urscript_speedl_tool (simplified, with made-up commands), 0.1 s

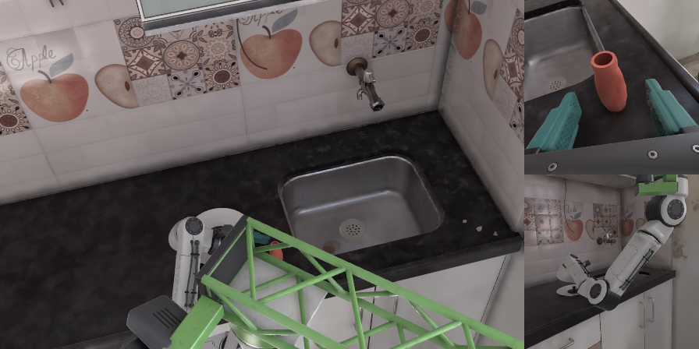R -96 1454 986, 91 42 1, 1 0 -100, 75. Camera 2326, -5 75 66, 100 7 0

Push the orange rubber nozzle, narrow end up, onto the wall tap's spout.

speedl(in_tool([-0.008, -0.002, 0.094, 0.00, 0.00, 0.00]), a=5)
rq_move(155)
